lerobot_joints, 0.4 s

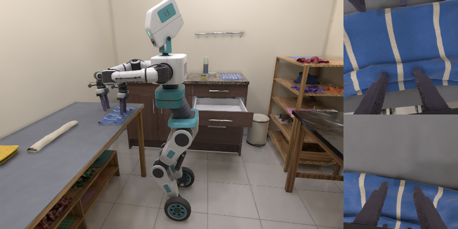R joints 91 -5 -107 41 -72 84 40, 556 -3 840, -11 0 -99, 5 -100 -1, 50. L joints 88 9 -104 94 81 -76 89, 428 -18 807, 10 0 -99, 4 -100 0, 50. Torso joints 326. Base. Camera -221 1416 1351, 17 -92 -35, -99 -17 -2
{"right_j1.pos": 90.6, "right_j2.pos": -4.9, "right_j3.pos": -107.4, "right_j4.pos": 40.6, "right_j5.pos": -71.9, "right_j6.pos": 83.5, "right_j7.pos": 40.3, "right_grip.pos": 39, "left_j1.pos": 88.2, "left_j2.pos": 9.0, "left_j3.pos": -103.6, "left_j4.pos": 94.0, "left_j5.pos": 81.1, "left_j6.pos": -76.0, "left_j7.pos": 89.3, "left_grip.pos": 39, "t1.pos": 326.4, "forward.pos": 0.0, "left.pos": 0.0, "turn_left.pos": 0.0}

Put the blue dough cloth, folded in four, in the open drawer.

{"right_j1.pos": 91.1, "right_j2.pos": -1.8, "right_j3.pos": -108.0, "right_j4.pos": 48.9, "right_j5.pos": -72.9, "right_j6.pos": 80.6, "right_j7.pos": 45.1, "right_grip.pos": 39, "left_j1.pos": 88.7, "left_j2.pos": 9.5, "left_j3.pos": -103.3, "left_j4.pos": 99.0, "left_j5.pos": 80.5, "left_j6.pos": -77.0, "left_j7.pos": 93.7, "left_grip.pos": 39, "t1.pos": 326.5, "forward.pos": 0.2, "left.pos": 0.0, "turn_left.pos": 0.0}
